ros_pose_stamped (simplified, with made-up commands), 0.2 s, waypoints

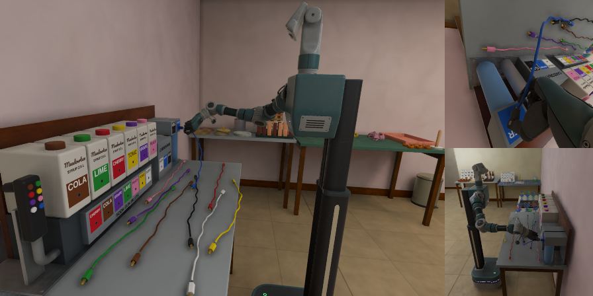R 674 -505 1047, 96 -14 -25, -7 75 -66, 7, tips 23 32 105, 20 62 107, 7 45 63, -10 43 55, -22 42 50. Base. Camera 261 977 1290, 10 -97 -23, -99 -11 3
pose: {position: {x: 0.6741, y: -0.5047, z: 1.0468}, orientation: {x: -0.235, y: 0.755, z: -0.262, w: 0.553}}
gripper: {position: 0.0070}
thumb: {thumb_x: 0.0227, thumb_y: 0.0315, thumb_z: 0.1046}
index: {index_x: 0.0196, index_y: 0.0617, index_z: 0.1068}
middle: {middle_x: 0.0067, middle_y: 0.0452, middle_z: 0.0626}
ring: {ring_x: -0.0102, ring_y: 0.0430, ring_z: 0.0553}
little: {little_x: -0.0218, little_y: 0.0419, little_z: 0.0503}
base: {forward: 0.0000, left: 0.0000, turn_left: 0.000}

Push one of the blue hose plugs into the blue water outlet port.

pose: {position: {x: 0.6474, y: -0.4865, z: 1.0591}, orientation: {x: -0.177, y: 0.780, z: -0.261, w: 0.541}}
gripper: {position: 0.0173}
thumb: {thumb_x: 0.0192, thumb_y: 0.0238, thumb_z: 0.1056}
index: {index_x: 0.0176, index_y: 0.0690, index_z: 0.1078}
middle: {middle_x: 0.0067, middle_y: 0.0442, middle_z: 0.0681}
ring: {ring_x: -0.0102, ring_y: 0.0415, ring_z: 0.0594}
little: {little_x: -0.0218, little_y: 0.0409, little_z: 0.0533}
base: {forward: -0.0001, left: 0.0000, turn_left: -0.001}
